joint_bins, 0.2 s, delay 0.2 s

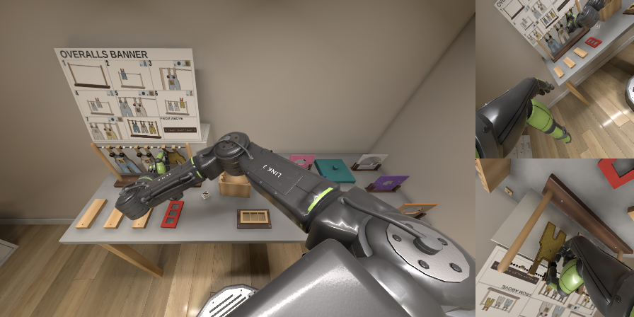R joints 81 -3 -109 76 15 -100 -60, 604 -20 171, 81 -44 39, 39 -10 -92, 4, tips 19 32 107, 18 58 107, 6 45 63, -10 43 56, -22 41 51. L joints 137 107 -108 105 106 -88 -32, 327 484 239, 0 -1 -100, -81 58 -1, 96, tips 15 12 123, 21 -106 124, 4 -106 125, -13 -107 122, -28 -104 102. Torso joints 441. Base. Head -30 44. Camera 92 -36 564, 63 -36 -69, -49 -87 0

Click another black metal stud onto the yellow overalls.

124 130 135 127 121 129 122 0 128 128 128 128 128 128 128 128 127 128 128 128 128 128 128 128 128 128 128 128 128 128 255 128 128 128 128 128 128 128 128 128 128 128 128 128 128 128 127 128 128 128 128 128
